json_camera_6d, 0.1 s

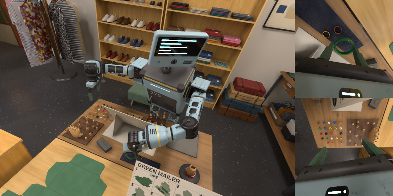R -382 -28 1047, -10 79 61, -14 59 -79, 110. L -104 367 943, -14 67 73, -97 5 -24, 61. Base. Camera 1703, 10 -79 -60
{"right": {"position": [-0.382, -0.028, 1.047], "rotation": [0.985, 0.163, -0.056, -0.143, 0.591, -0.794], "gripper": 0.110}, "left": {"position": [-0.104, 0.367, 0.943], "rotation": [0.193, 0.738, -0.646, -0.971, 0.047, -0.235], "gripper": 0.061}, "base": [0.000, 0.000, 0.000]}

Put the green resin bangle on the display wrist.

{"right": {"position": [-0.382, -0.028, 1.047], "rotation": [0.985, 0.164, -0.055, -0.143, 0.591, -0.794], "gripper": 0.110}, "left": {"position": [-0.057, 0.358, 0.919], "rotation": [0.234, 0.735, -0.636, -0.960, 0.074, -0.268], "gripper": 0.051}, "base": [0.000, 0.000, 0.000]}
